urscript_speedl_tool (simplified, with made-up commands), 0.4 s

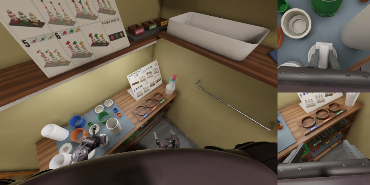R 167 672 163, -10 62 78, 99 0 13, 104. L -294 807 162, -3 94 35, 100 0 9, 23. Base. Head -7 53. Camera 1649, 0 80 61, 100 0 0

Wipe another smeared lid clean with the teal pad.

right: speedl(in_tool([0.000, 0.000, 0.001, 0.00, 0.00, 0.00]), a=5)
right: rq_move(14)
left: speedl(in_tool([-0.032, -0.022, -0.011, 0.00, 0.00, 0.00]), a=5)
left: rq_move(215)
set_base([0.000, 0.000, 0.000])
set_head([0.00, 0.00])
